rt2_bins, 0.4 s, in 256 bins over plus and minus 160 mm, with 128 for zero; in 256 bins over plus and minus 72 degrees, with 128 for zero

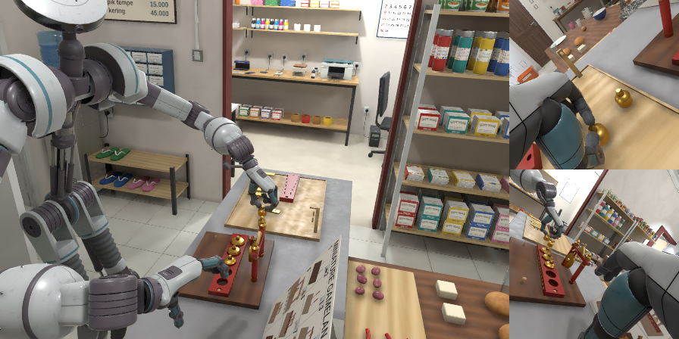R 620 -355 994, 22 43 -87, 37 79 49, 119, tips 21 -14 152, 30 130 154, 6 130 154. L 621 249 891, 5 -2 -100, -96 26 -5, 4, tips 24 -41 133, 27 -76 135, 9 -54 93. Base. Camera 909 -969 1620, -24 88 -41, 96 28 4

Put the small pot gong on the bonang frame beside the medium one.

0 128 128 128 128 128 128 0 128 128 128 128 128 128 128 128 128 128 128 128 128 128 128 255 128 127 129 129 130 128 128 128 128 128 128 128
